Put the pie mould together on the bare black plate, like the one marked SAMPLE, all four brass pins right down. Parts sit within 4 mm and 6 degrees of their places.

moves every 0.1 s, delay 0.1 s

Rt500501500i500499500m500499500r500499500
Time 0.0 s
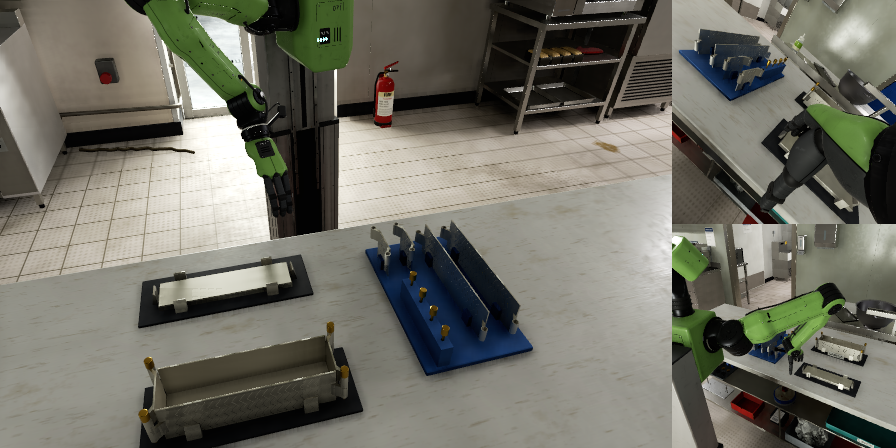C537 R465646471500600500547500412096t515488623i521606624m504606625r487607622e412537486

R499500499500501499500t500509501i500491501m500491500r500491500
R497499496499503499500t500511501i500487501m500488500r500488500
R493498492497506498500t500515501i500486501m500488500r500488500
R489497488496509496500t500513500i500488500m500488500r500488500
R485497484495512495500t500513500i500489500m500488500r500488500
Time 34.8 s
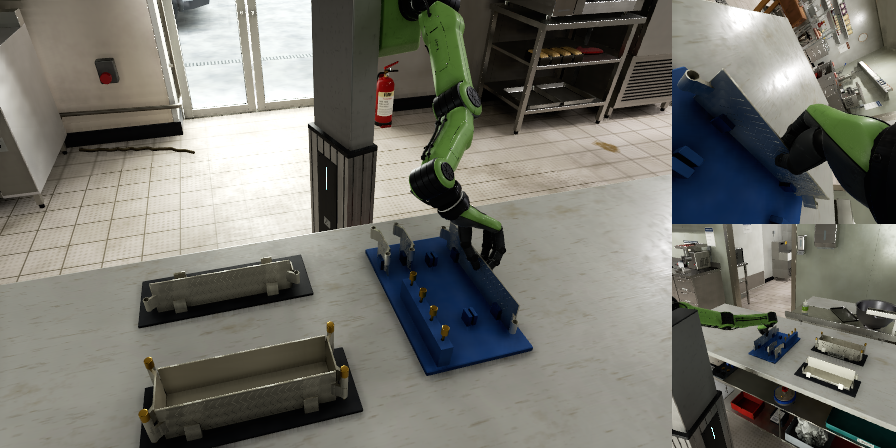C537 R575660431511591461596500527000t516541624i522554625m505554625r488553622e570605506

R499487500
R500485500500500499500
R500482500
R500480500501500499500
R499472499
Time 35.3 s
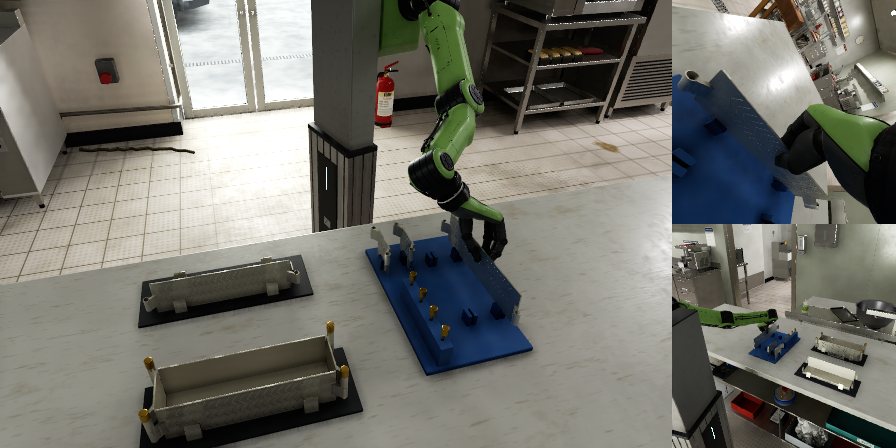C537 R575653430513591461596498527000t516541624i522554625m505554625r488553622e572602505

R497465498
R493459495500504500500
R490459492500508501500
R484472490500513502500
R480486489500516502500
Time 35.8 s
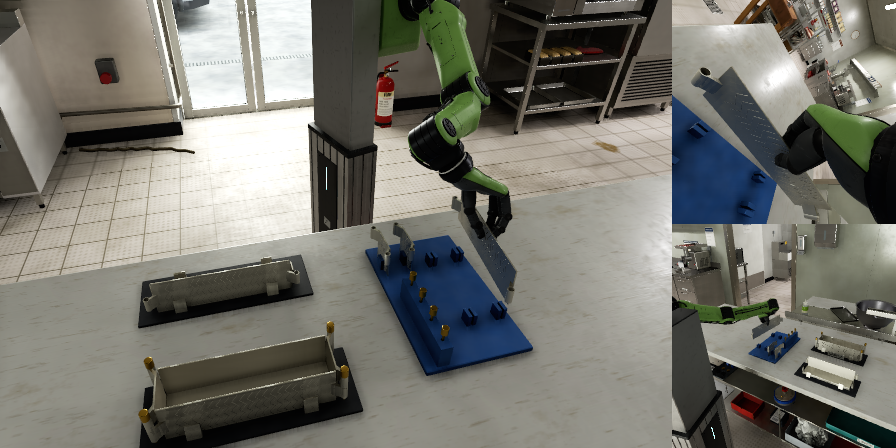C537 R572634427509591460598499519000t516541624i522554625m505553625r488552621e573597502

R477497489500518502500
R476500490500518501500
R475501491500518501500
R475500491500519501500
R475499491500519500500
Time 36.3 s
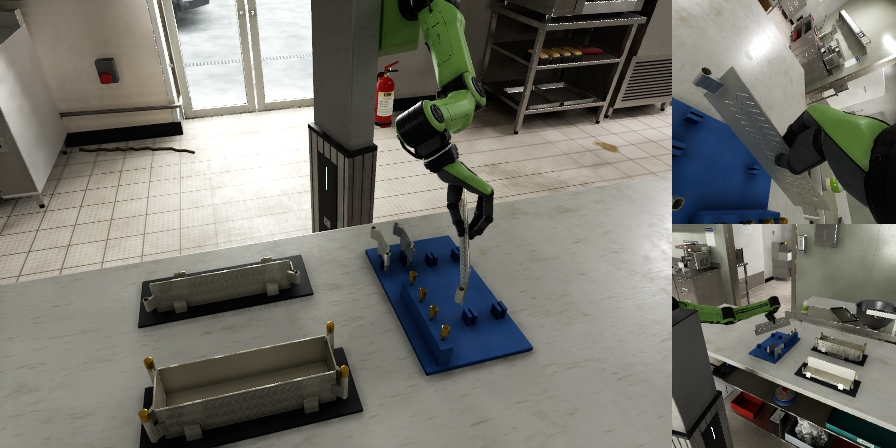C537 R559633422493592461599501486000t516541624i522554625m505553625r488552621e569599503

R474498491500518500500i498488495r500499500
R474498492499517500500
R476498493499516499500
R479498495499514499500
R483498496499511500500
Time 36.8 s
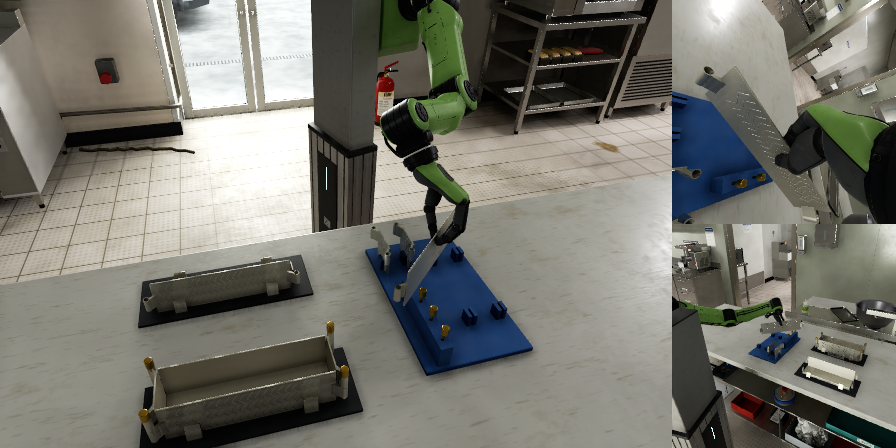C537 R545633417482592465590500456000t516541624i520554625m505553625r488552621e565600503

R489498497498507500500
R493498498499504500500t500517493r500498499
hold
R499499500500501500500
hold
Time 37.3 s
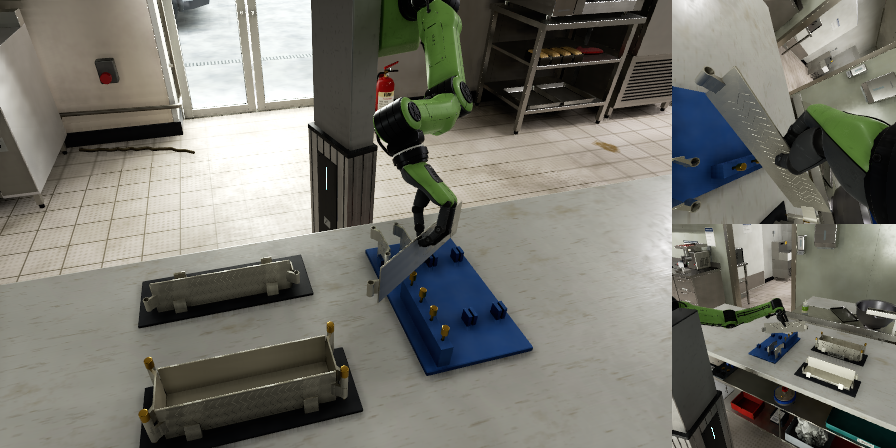C537 R541632416479591465585499447000t516541624i520554625m505553625r487551621e564601503

hold
B500500499
B500500493
B500500481
R499499501 B500500466
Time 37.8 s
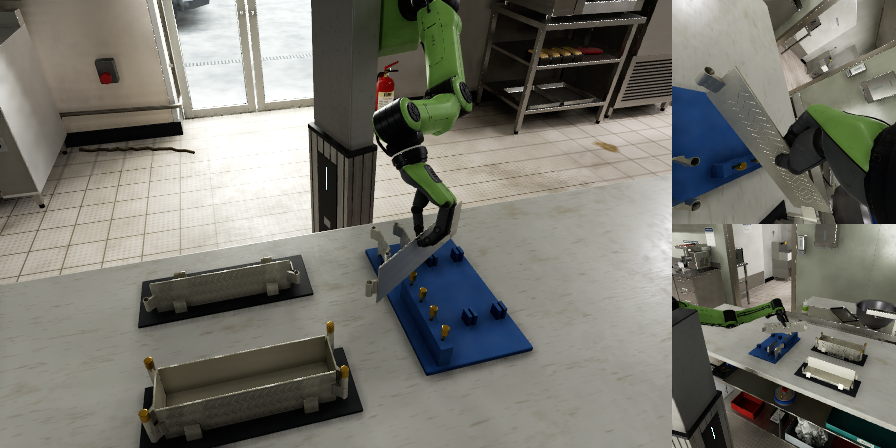C537 R539632416479591466584499446000t516541624i520554625m505553625r487551621e561601503

R498499501 B500500453
R497499501 B500500443
B500500434
B500500428
B500500424
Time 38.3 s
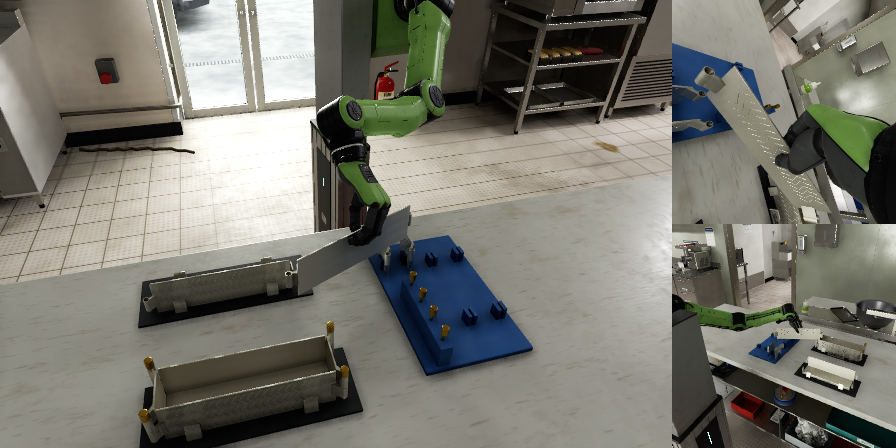C537 R500632417472591471571500430000t516541624i520554625m505553625r487551621e538601498

R499499501 B500500424
B500500426
B500500430
B500500437
R501499500 B500500447
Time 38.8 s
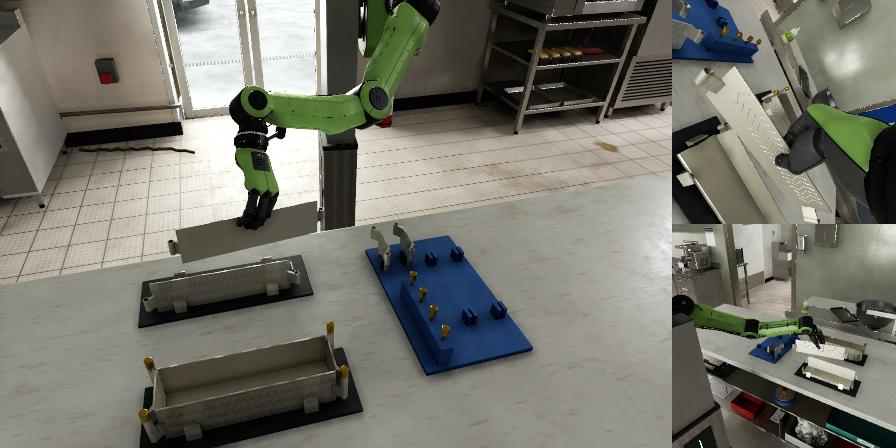C537 R450632432465591479550500413000t516541624i520554625m505553625r487551621e509601499

B500500458
B500500471
R501498500 B500500485
R502498499
hold
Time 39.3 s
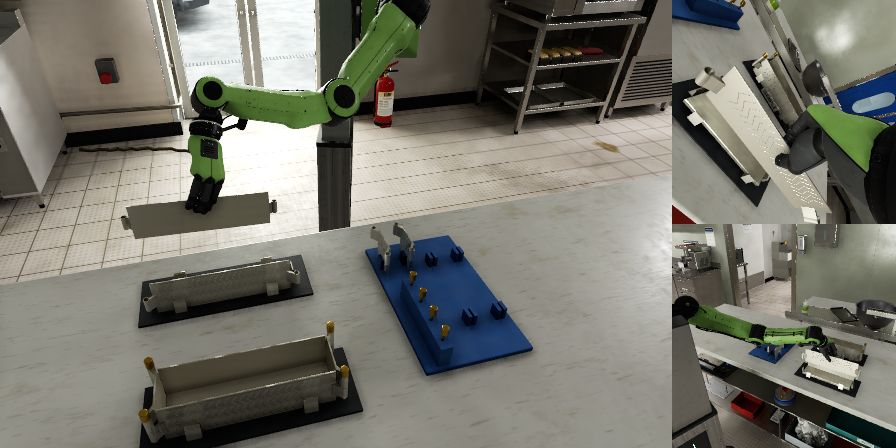C537 R430632442463591483540499408000t516541624i520554625m505553625r487551621e499601501

hold
hold
hold
hold
hold
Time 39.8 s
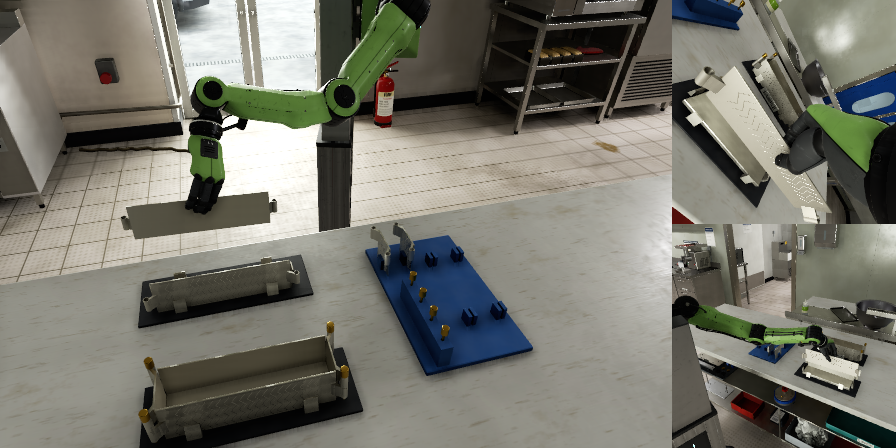C537 R431632441463591483540499408000t516541624i520554625m505553625r487551621e499601501

hold
R504503498500499499500
R507509494
R512516490499498498500
R515521488499497498500
R513526491
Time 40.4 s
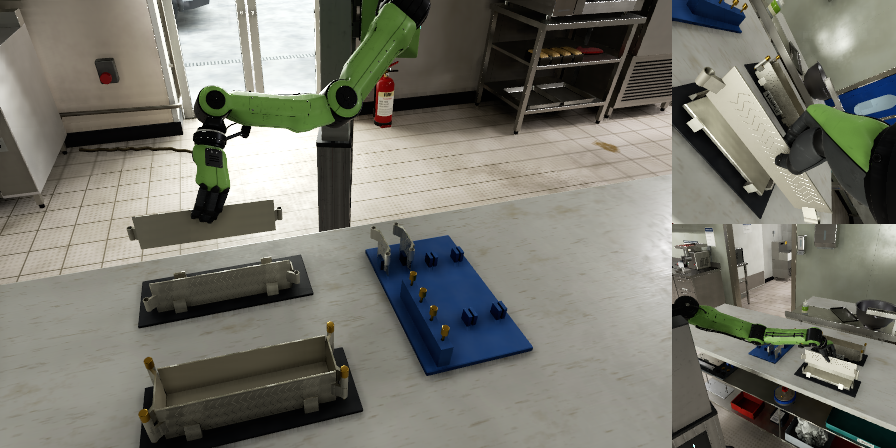C537 R435639438466592481543497410000t516541624i520554625m505553625r487551621e501602500

R508527495500500499500
R505526499
R503522501500501500500
R502517501
R501510501
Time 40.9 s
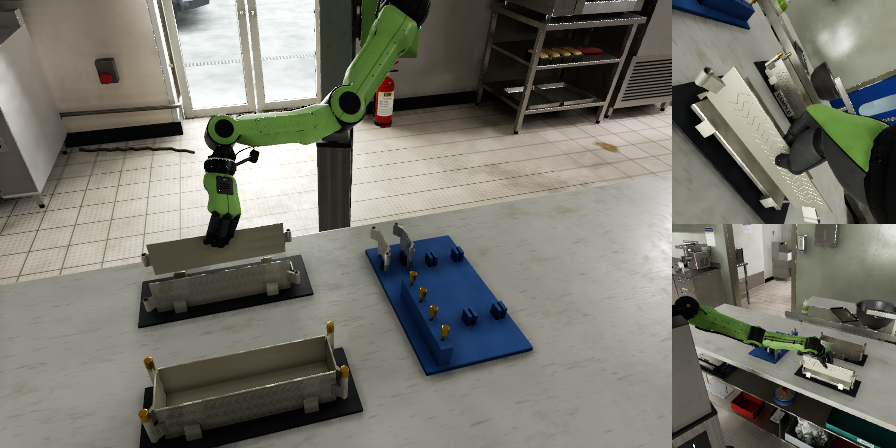C537 R438652436467593482542497409000t516541624i520554625m505553625r487551621e503605501

R501504500500500500500
hold
R500499501500500500500t499517493i500488495m499497499
hold
hold
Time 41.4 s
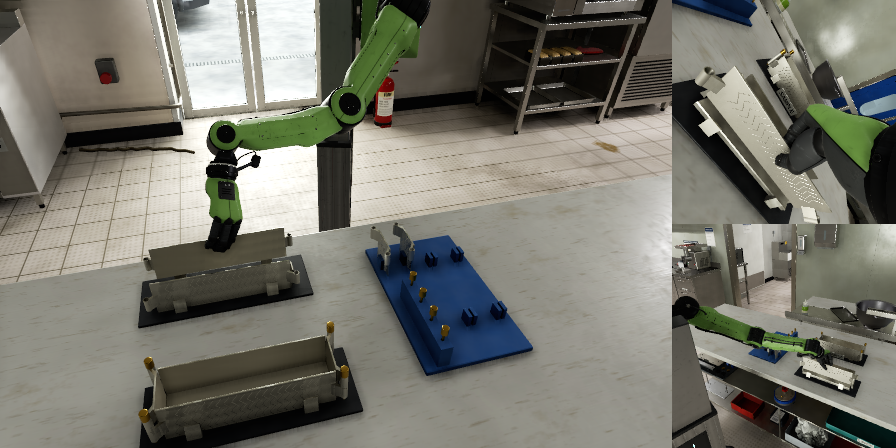C537 R438653436467593482542498409000t515541624i520554625m504553625r487551621e503606501

R500499500
hold
hold
hold
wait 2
R500499501
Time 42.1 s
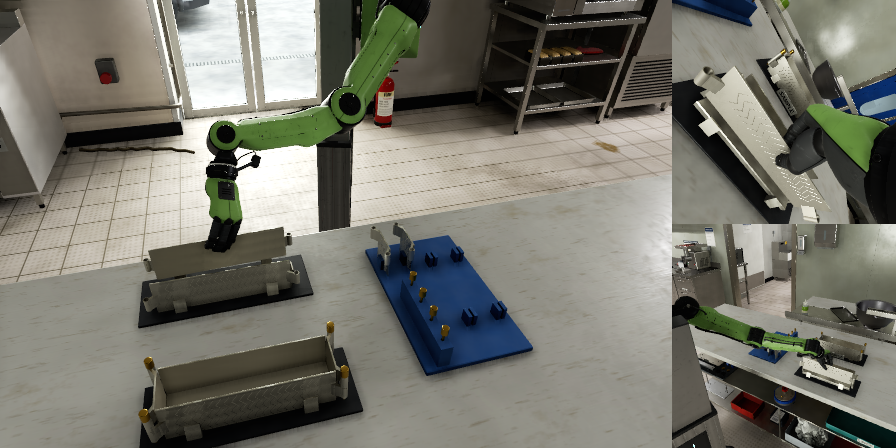C537 R438653436467593482542498409000t515541624i520554625m503553625r487551621e503606501

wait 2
R500502501
R500504501500501500500
R500506502
R499505502500500501500
R499504504
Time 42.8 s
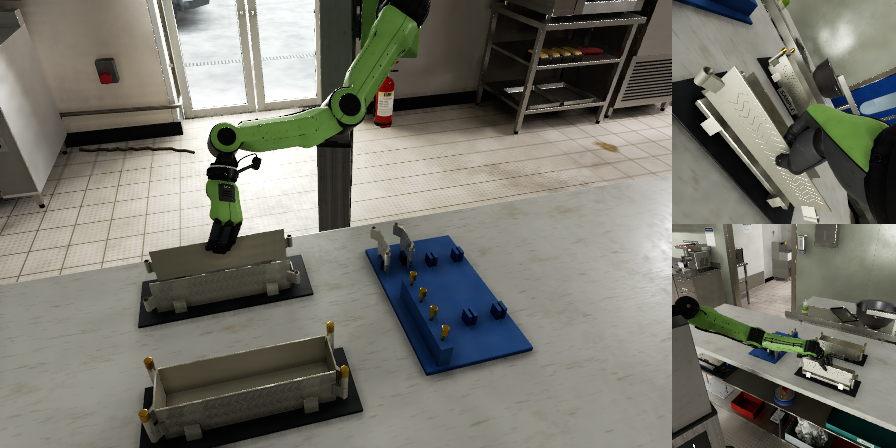C537 R438656437466593483541498409000t515541624i520554625m503553625r487551621e503607502

R499503506501500500500
R498503506
R498503504501500500500
R499505502
R500506500501500501500
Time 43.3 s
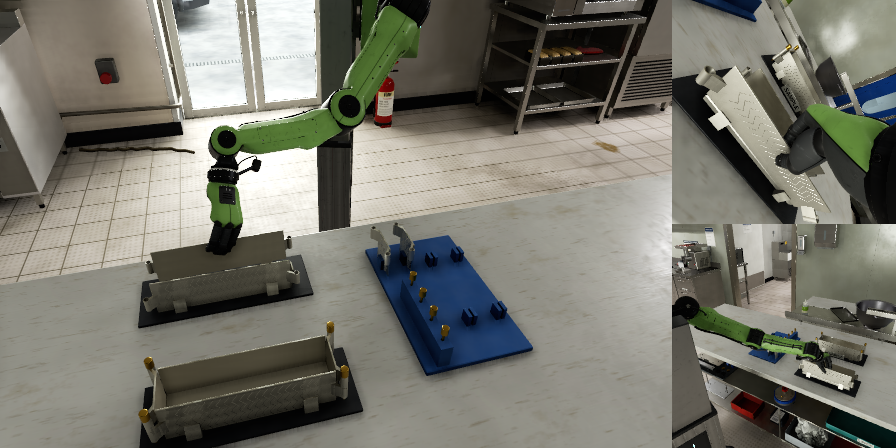C537 R437658439466593484541499409000t515541624i520555625m503553625r487551621e503608503

R501507500
R500507500
R500506500
R500505500
R500502500500500500500
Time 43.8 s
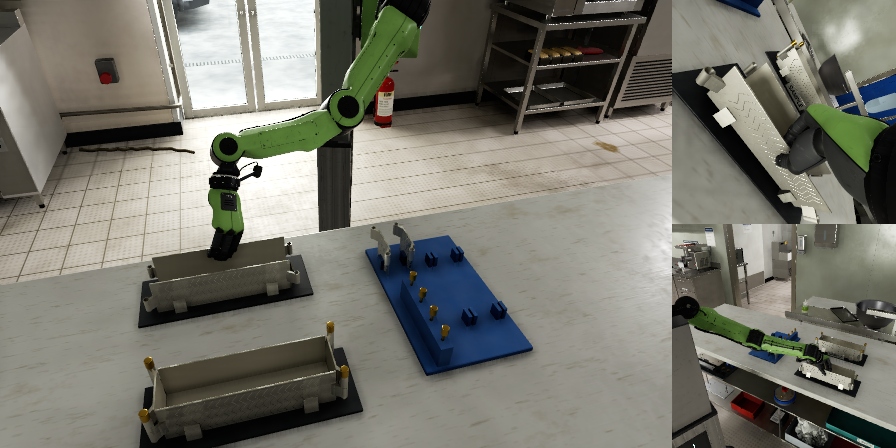C537 R438662438465593485541501409000t515541624i520555625m503553625r488551621e502608504

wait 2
R500500501
hold
Rt499508497i500494498m500498499r500499500
Rt501500500i500499500m500499500r500499500
Rt500498500i500501500m500502500r500502500
Rt500497500i500503500m500503500r500503500
Rt500497500i500504500m500504500r500505500
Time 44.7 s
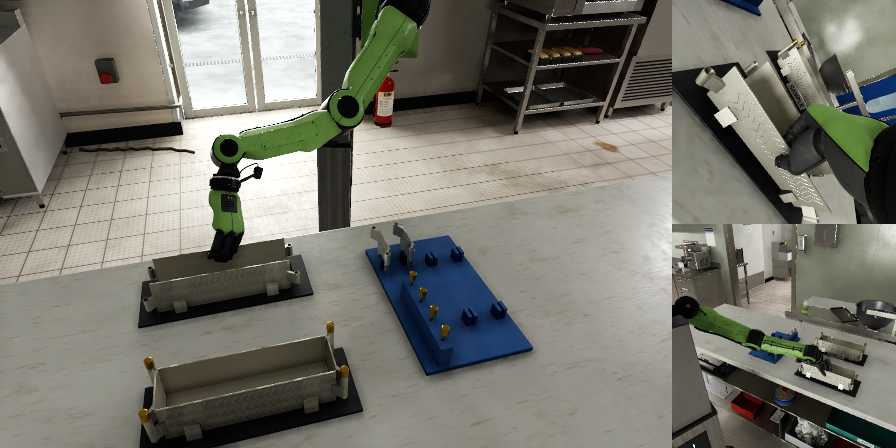C537 R438662438465592485541501409002t515539624i520557626m503555625r487553621e502608504

R500500500t500492500i500508500m500509500r500511500
Rt500492500i500507500m500509500r500509500
Rt500493500m501506500r500508500
hold
hold
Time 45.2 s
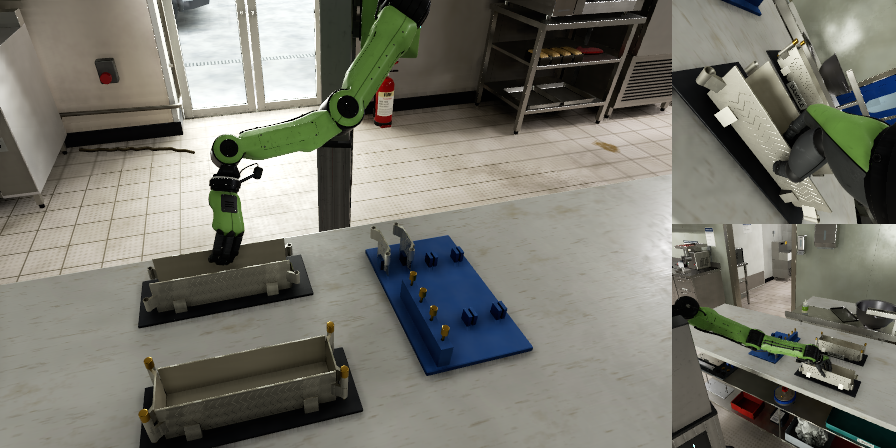C537 R438662438465593485541501409020t515530624i520565625m504564625r487564621e502608504

hold
Rr500501500
R500497500
R500493500500500499500
R500488501
R500485501500499499500
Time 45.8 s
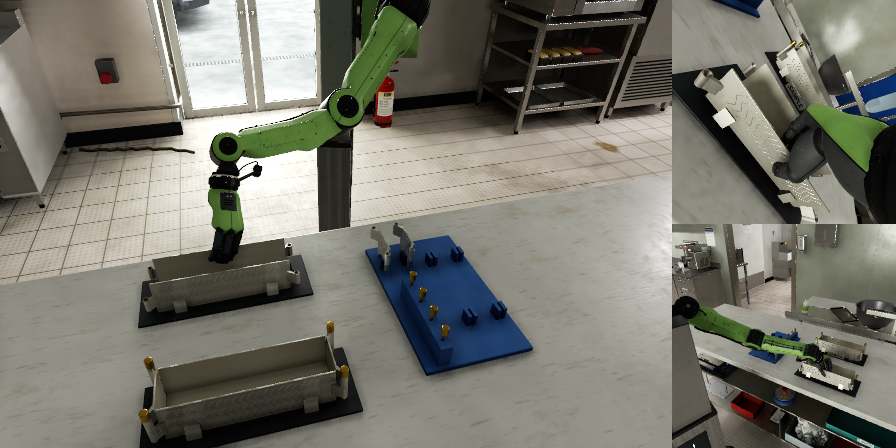C537 R438660438466593485541500409020t515529624i520565626m504564625r487565621e502607503

R500482500500499498500
R500477500500500498500
R500474501499500498500
R500474501500499498500
R500479500
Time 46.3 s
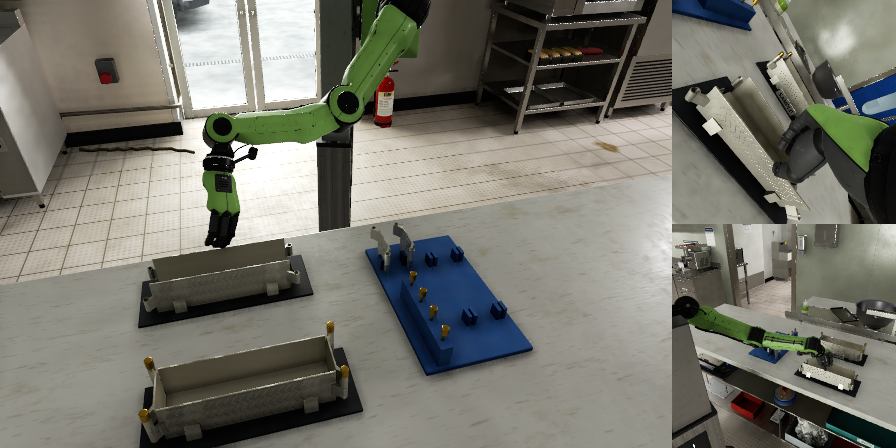C537 R438648438470594484543498410020t515529624i520565626m504564625r487565621e501604501

R500486500
R500493500500500499500
R500497500
hold
R500500501
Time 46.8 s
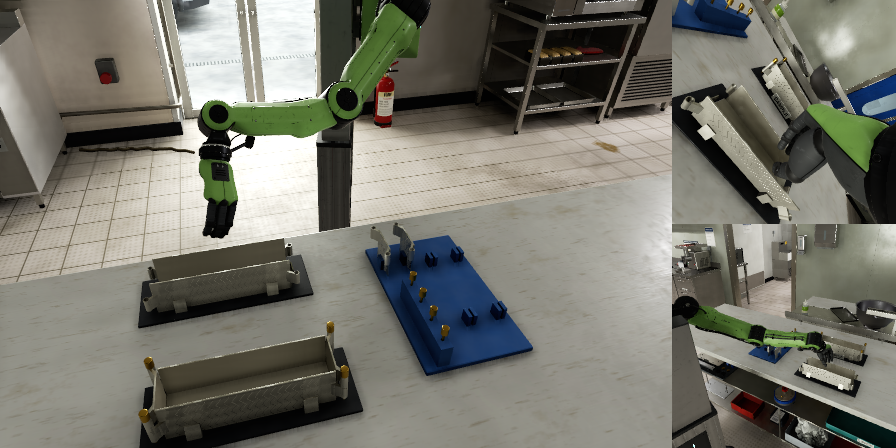C537 R438644438471594484543498410020t515529624i520565626m504564625r487565621e501603501

hold
R501497498
R503493493500500499500
R506487486501501497500
R509480480502501495500
R515472473502502494500
R520467468503502494500
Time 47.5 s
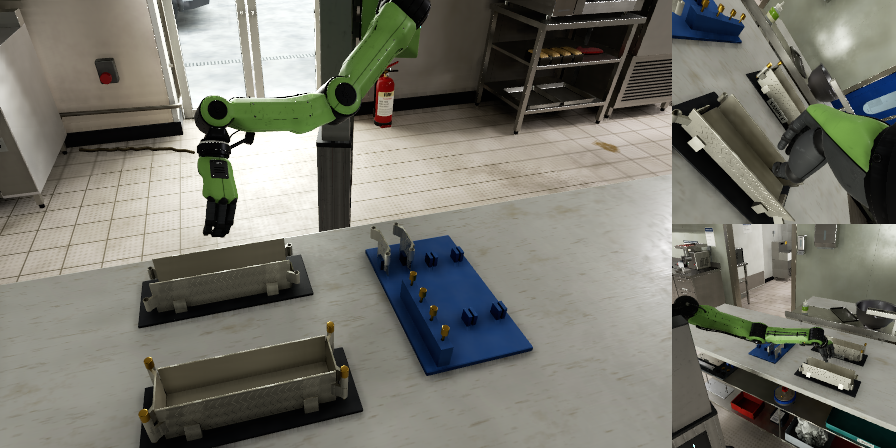C537 R441637432476596486542498409020t515529624i520565626m504564625r487565621e498595498

R525464467504502494500
R528462468505503495500
R530462469504503497500
R532462470504503499500
R534463471503503500500
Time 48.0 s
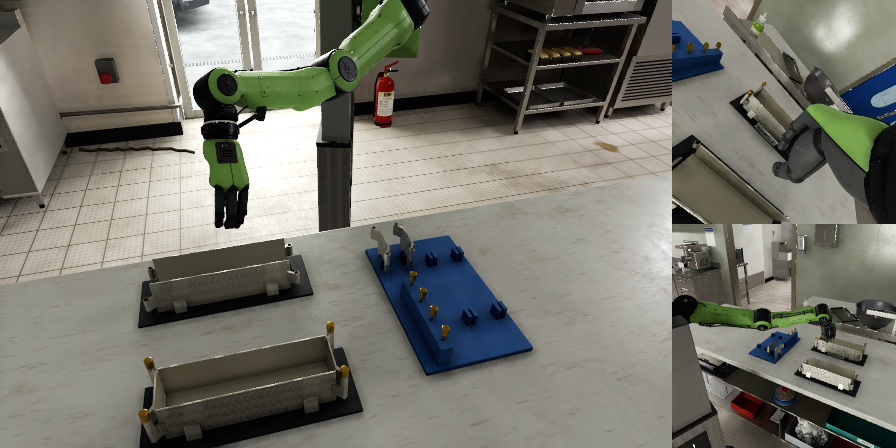C537 R455618415483598495537502407020t515529624i520565626m504564625r487565621e499577491

R536464472503503502500
R537466473502503503500
R540467474501503504500
R542469475501503505500
R544472476500503506500
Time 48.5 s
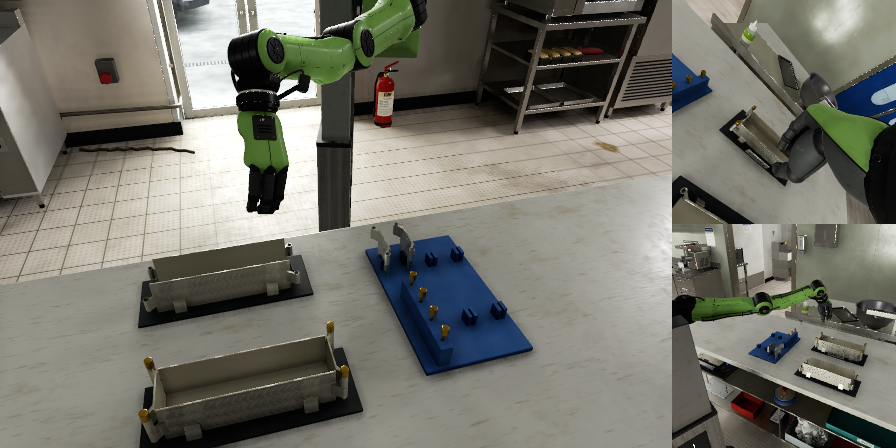C537 R476599401478598501531508405020t515529624i520565626m504564625r487565621e509562485

R546475476499503506500
R548478477498502507500
R550482478497502508500
R552487479496501508500
R554491480495501508500
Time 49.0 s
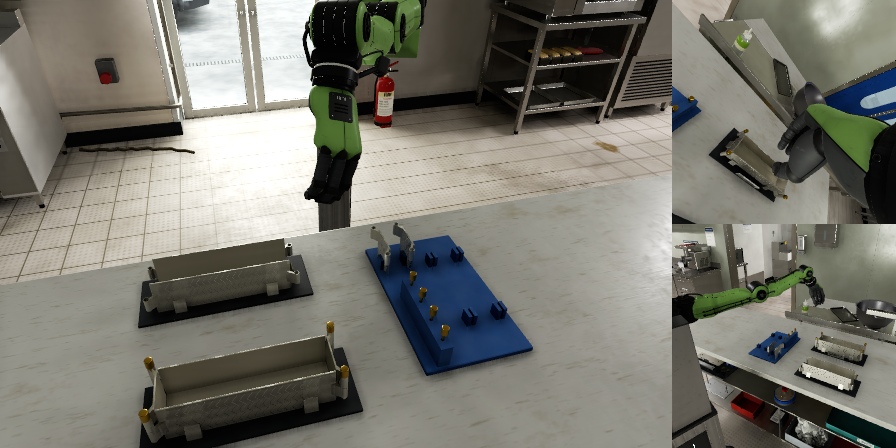C537 R501588388465594500525509404020t515529624i520565626m504564625r487565621e525554480

R555496481495500508500
R555501482494500508500
R555506484493499508500
R554512485493498508500
R553516487492497507500
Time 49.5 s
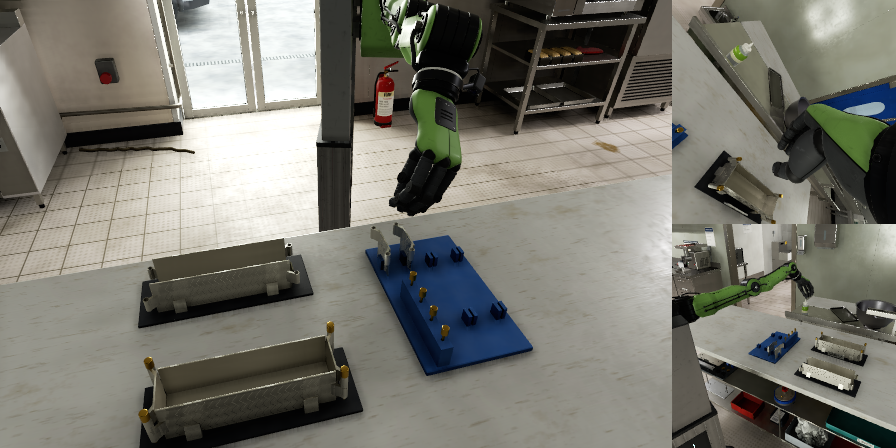C537 R530588379451587490524503403020t515529624i520565626m504564625r487565621e544556478

R552521488491496506500
R550526489491495506500
R547530491491494506500
R544533493491493505500
R538532495491493503500
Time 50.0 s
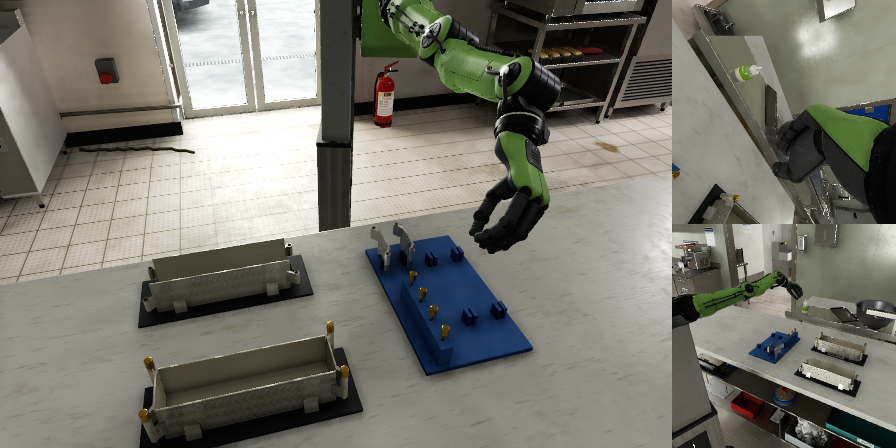C537 R556601373443578472533490406020t515529624i520565626m504564625r487565621e557568479

R530528496492493502500
R521522498494494501500
R513515499497495500500
R507507500498497500500
hold
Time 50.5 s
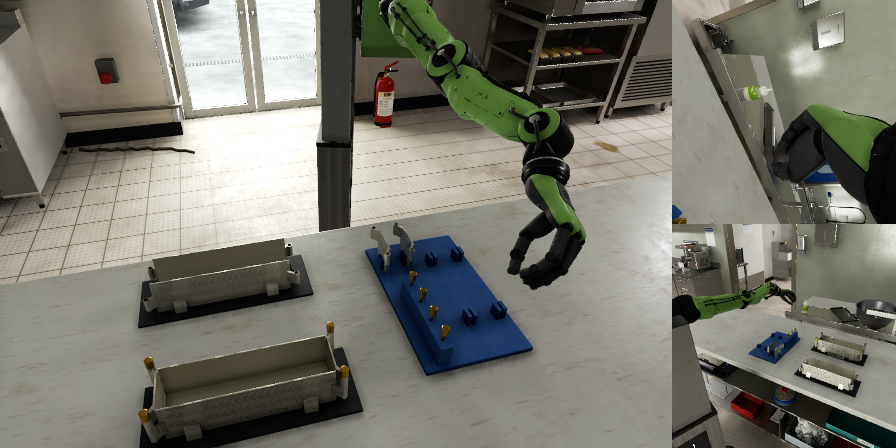C537 R569613371445573458543482412020t515529624i520565626m504564625r487565621e559576481

R500500500
hold
hold
hold
R504504500499498500500
R510511500498496500500
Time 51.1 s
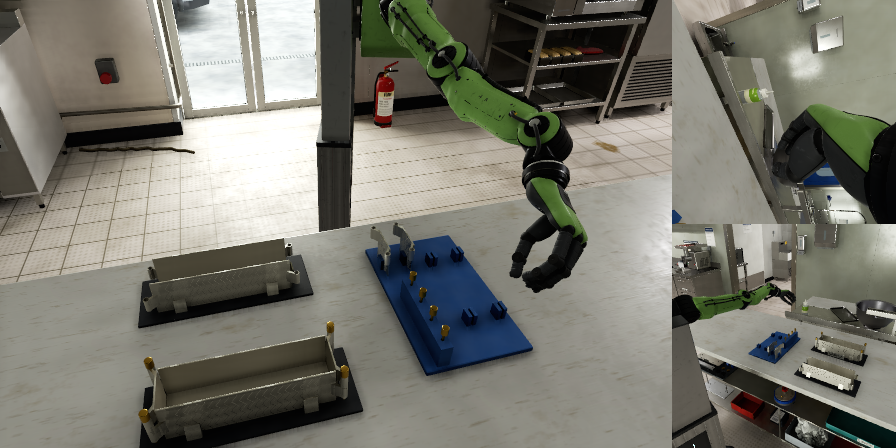C537 R569613370445572457544481412020t515529624i520565626m504564625r487565621e559576481

R516520500496494500500
R519524500494492500500
R513518500496494499500
hold
R500500500500499500500
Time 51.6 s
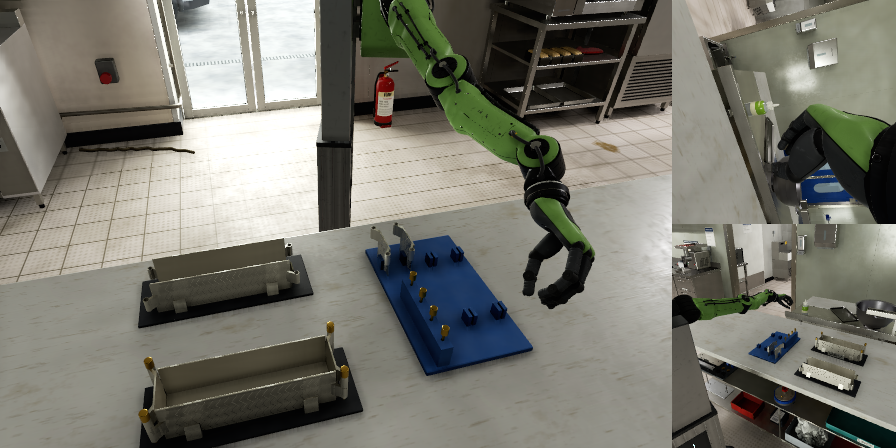C537 R576622370451569447552475419020t515529624i520565626m504564625r487565621e559583482

hold
R501499501500500500500
hold
R500500500
hold
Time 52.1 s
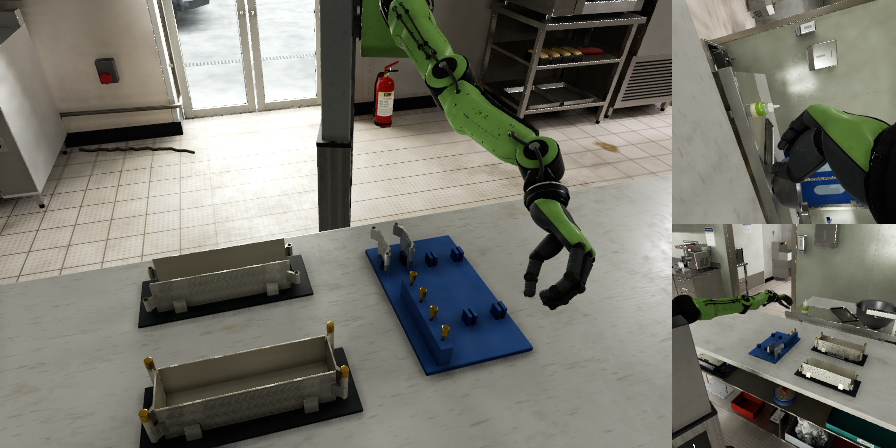C537 R576622370451569447553475419020t515529624i520565626m504564625r487565621e559583482

hold
R502500500498498500500
R505500498497496499500
R509500497495494499500
R512501497494491498500
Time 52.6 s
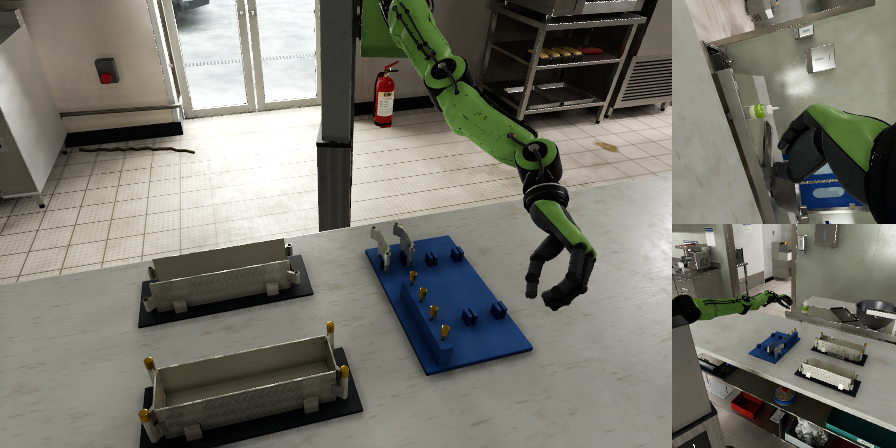C537 R578622369454568443555472421020t515529624i520565626m504564625r487565621e558584482

R516503498493487498500
R520504500493484497500
R522505504494483496500
R522506507496482496500
R522507510498481497500
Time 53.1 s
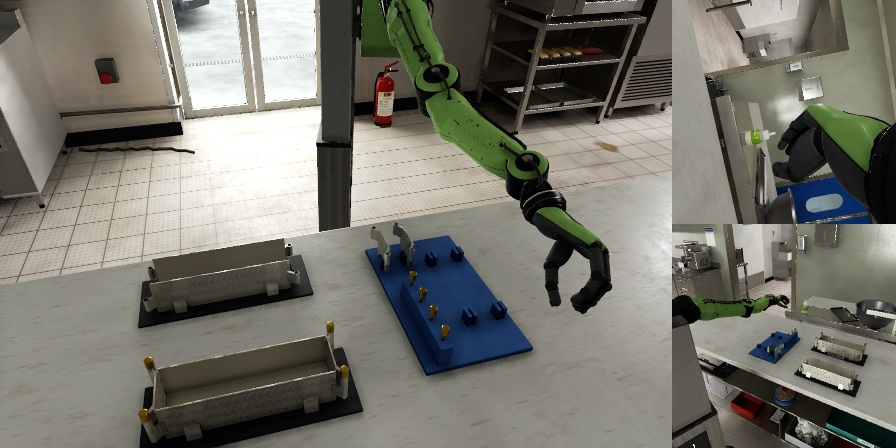C537 R589624369474562426572461442020t515529624i520565626m504564625r487565621e550587482

R522507513499481497500
R522506516501481497500
R521506519502481498500
R521506521503481499500
R520505524504482499500
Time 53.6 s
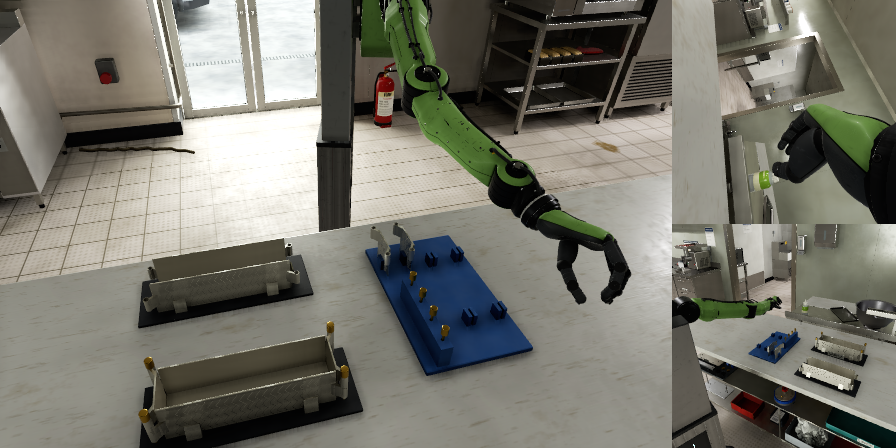C537 R601628377504563422585458470020t515529624i520565626m504564625r487565621e544586482

R519504526506482499500
R518504528506482500500
R517503529507482501500
R516503531508482502500
R515502532508483502500
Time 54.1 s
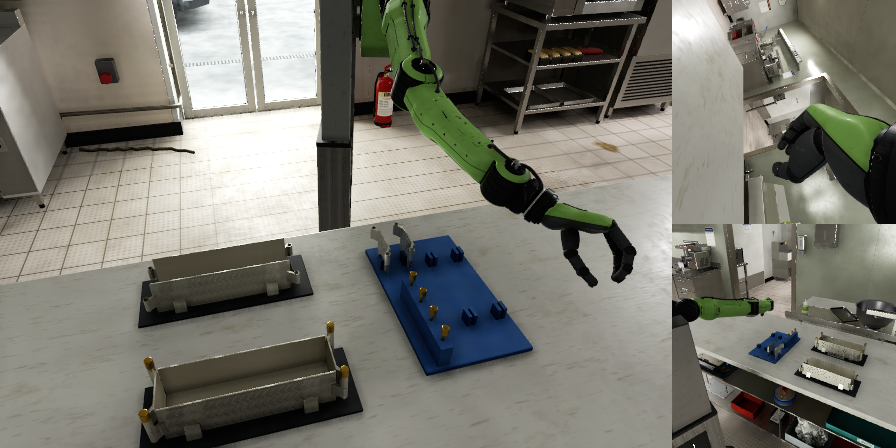C537 R612630392528571435591460495020t515529624i520565626m504564625r487565621e540581480

R514503534509483503500
R512503535509483504500
R511502535510484505500
R510501536510485505500
R509501537510485506500
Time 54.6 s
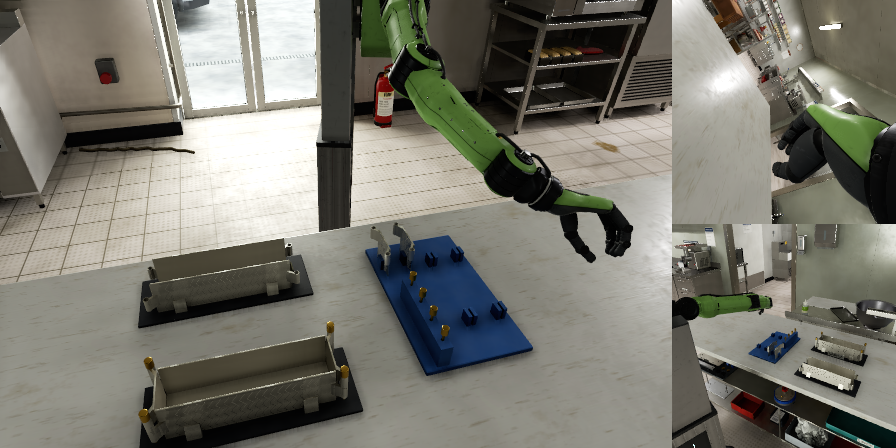C537 R619632411539582458592465517020t515529624i520565626m504564625r487565621e540573479

R507501537510485507500
R506501538510485507500
R505500538510485508500
R504499538510486509500
R503499537510486510500
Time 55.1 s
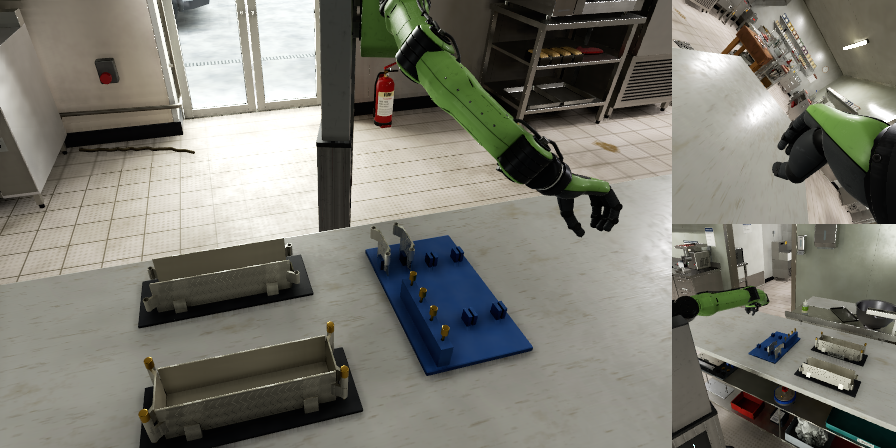C537 R623633432535592484589473537020t515529624i520565626m504564625r487565621e545564478

R502499537510487510500
R500498537509487510500
R499498537509487511500
R499498536509487512500
R498497535509488512500
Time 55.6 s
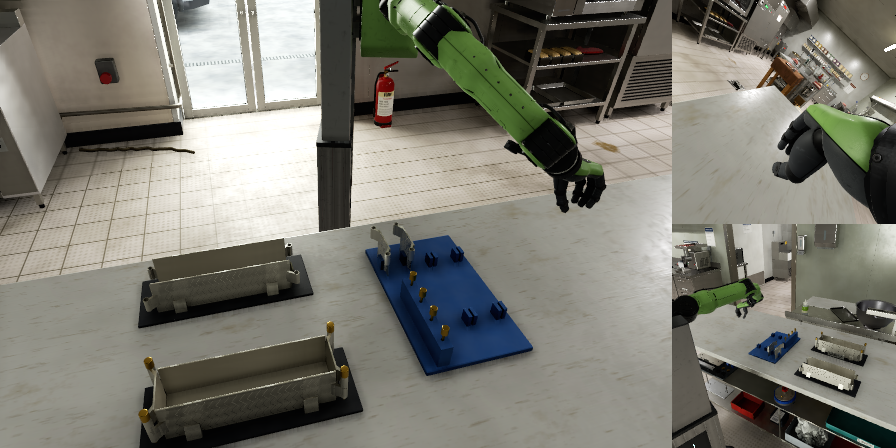C537 R622633452517598507582482554020t515529624i520565626m504564625r487565621e553556479

R497497534508488512500
R496497534508488513500
R496497533508489514500
R495497530507490513500
R495498526506491511500
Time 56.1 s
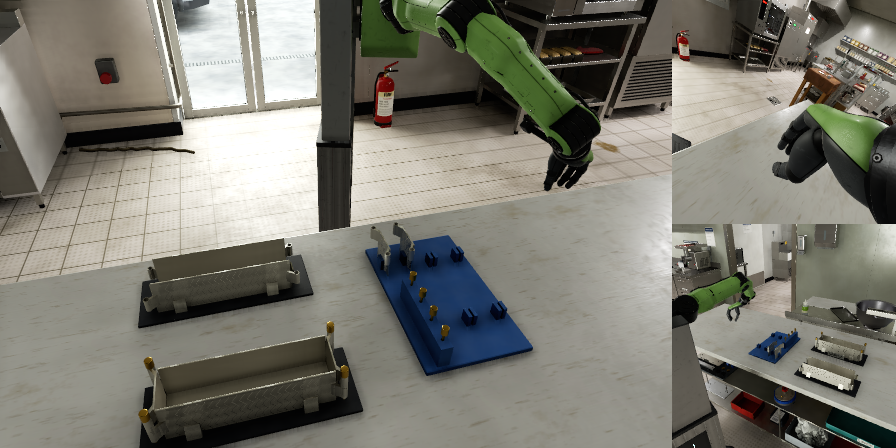C537 R619632470491597522572492568020t515529624i520565626m504564625r487565621e564550482

R496498520505493509500
R497498513503496506500
R497498508502498504500
R498499504
hold
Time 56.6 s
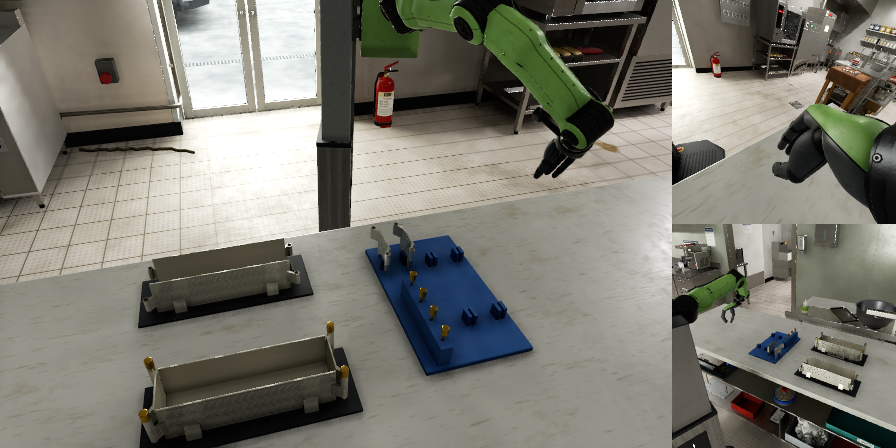C537 R617631478476594526567496574020t515529624i520565626m504564625r487565621e569549483

hold
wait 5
B500500496
B500500486
B500500472
R498500499 B500500458
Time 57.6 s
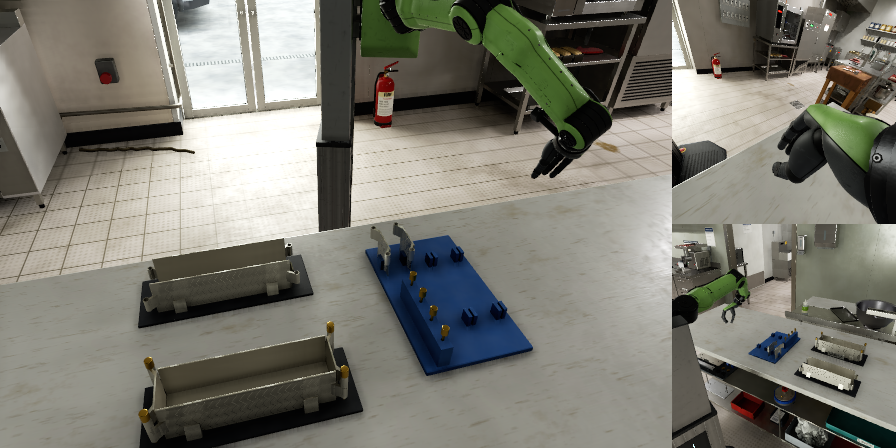C537 R614631476477594527569496573020t515529624i520565626m504564625r487565621e564549482

B500500445
R498500499 B500500436
B500500429
R499500500 B500500426
B500500426
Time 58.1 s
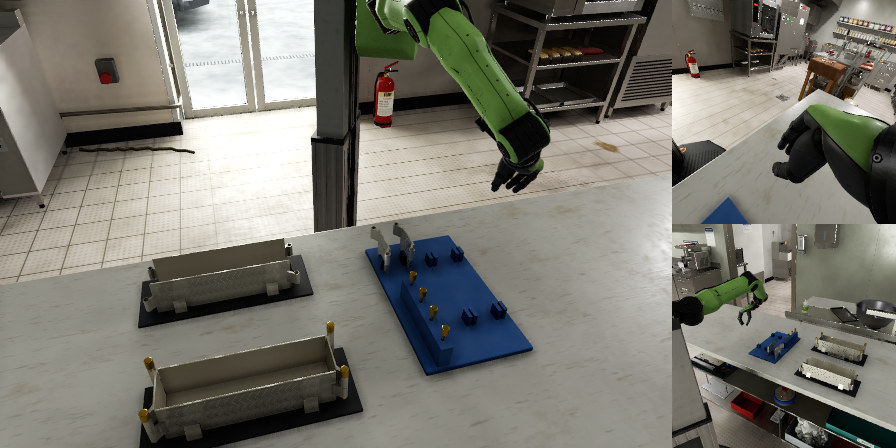C537 R582631460483594531583496556020t515529624i520565626m504564625r487565621e533549477

B500500429
B500500434
B500500443
B500500455
R502499501 B500500468
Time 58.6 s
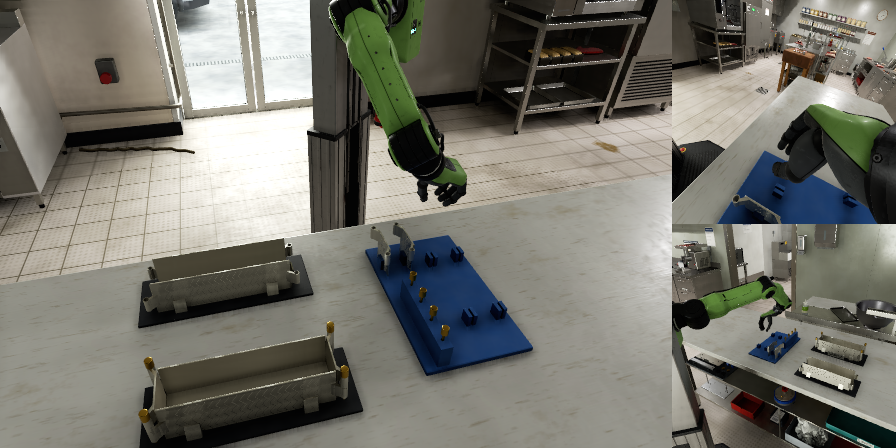C537 R545631451492594534594496534020t515529624i520565626m504564625r487565621e503549479

B500500483
hold
R503500500
hold
hold
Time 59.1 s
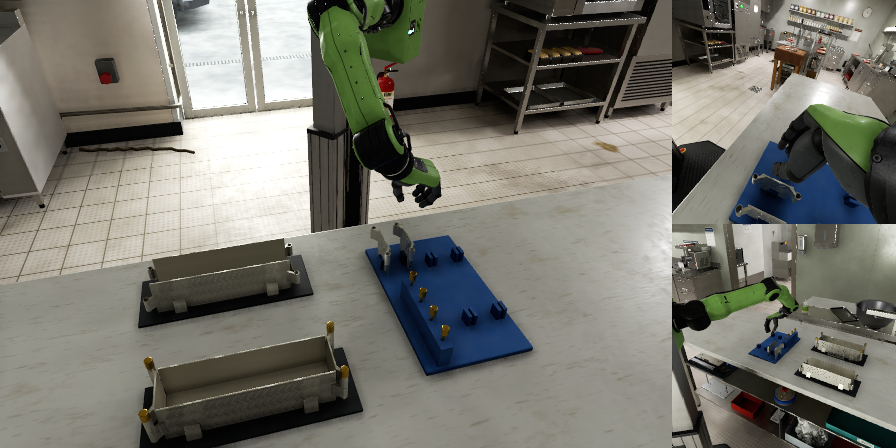C537 R538631450493594535595496530020t515529624i520565626m504564625r487565621e500549479

hold
hold
R500502500
R501508500e500508500
R501516500e500517500
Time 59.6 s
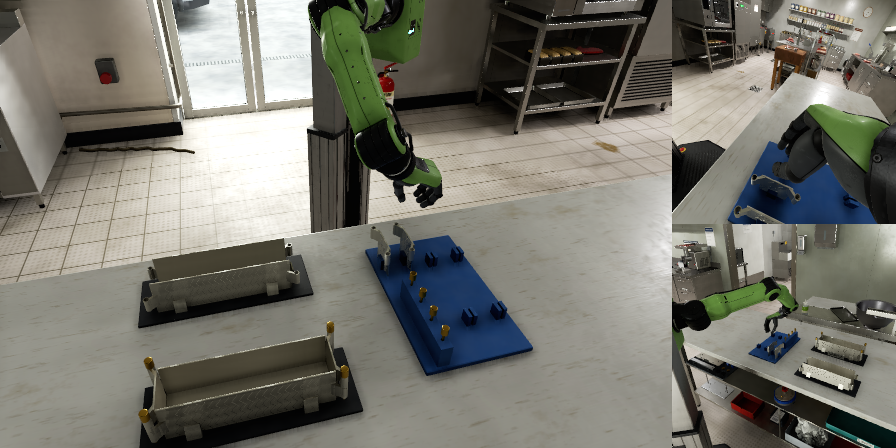C537 R539632450493594534595496530020t515529624i520565626m504564625r487565621e500550479

R500523500e500523500
R500527499e500524500
R500528500e500524500
R501525500e500523500
R501522500e500522500
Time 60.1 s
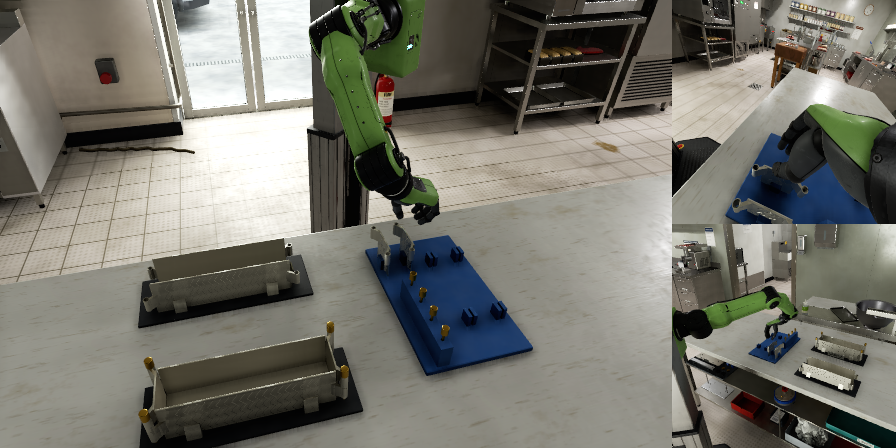C537 R539645451493594534595497530020t515529624i520565626m504564625r487565621e500563479

R500517499e500521500
R500508499
hold
hold
hold
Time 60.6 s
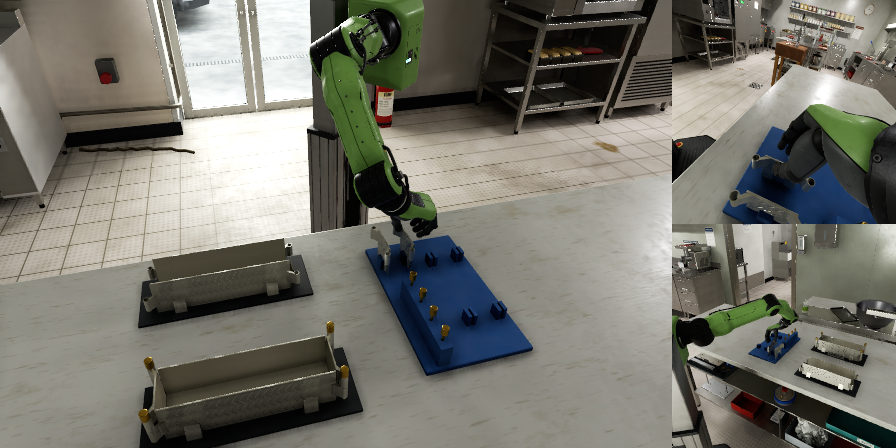C537 R539650450493594535595496530020t515529624i520565626m504564625r487565621e500568479

hold
R500504500500501501500t500501500i501497500m500498500r500498500
R501508500499502502500t500502500i500498500m500499500r500496500
R501512501498502501500t500508498i500495498m500498499
R501515501496501500500t500501500i500498499m500500501
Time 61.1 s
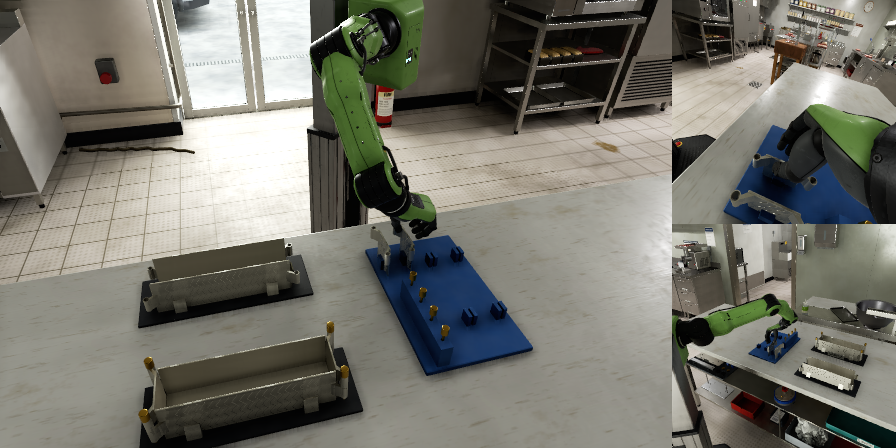C537 R539653450492594534596498528017t515531624i521563625m504563625r487563621e500569479

R500516501495501500500t500507499i500495499m500498500
R500515500495501499500t501511497i500493499m500496499
R500512501496500499500t500499501i500502501m500499500
R500508501i500504501
R500504500499500500500t499491503
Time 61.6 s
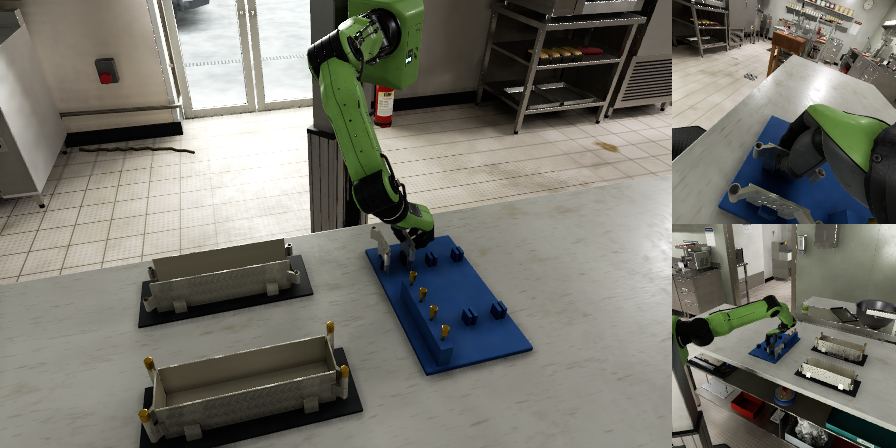C537 R539660451493596527596499527006t516538623i521558625m504560625r487562621e499570479

Rt500496501
Rt500499500
hold
Rt500505500i500497500m500496500r500497500
Ri500496500m500495500r500496500
Rt500505500i500496500m500495500r500496500
